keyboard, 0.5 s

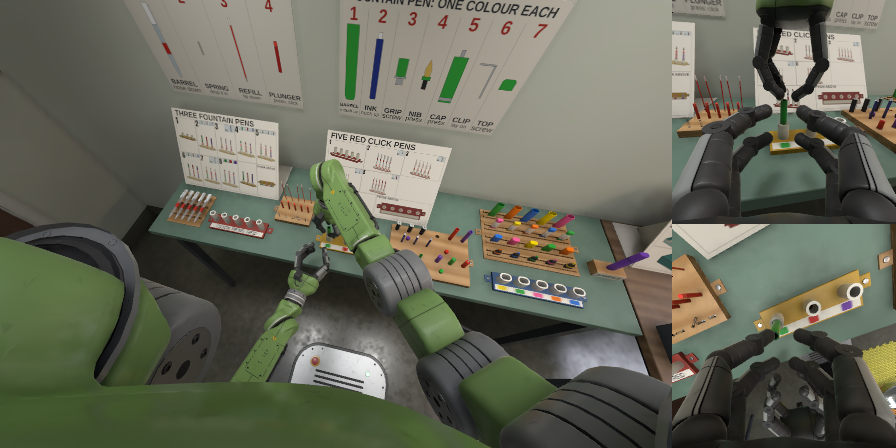R -19 728 425, 0 100 0, 83 0 -56, 20, tips 18 -18 147, 18 19 147, -18 13 145, -18 -13 145. L -58 753 353, 37 2 93, 93 0 -37, 26, tips 18 21 147, 18 -21 147, -18 -21 147, -18 21 147. Base. Camera 830, 0 86 52, 100 0 0

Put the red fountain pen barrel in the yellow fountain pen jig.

R> d121 r11 z2 middle 0 1 0 ring 0 -1 0 L> d1
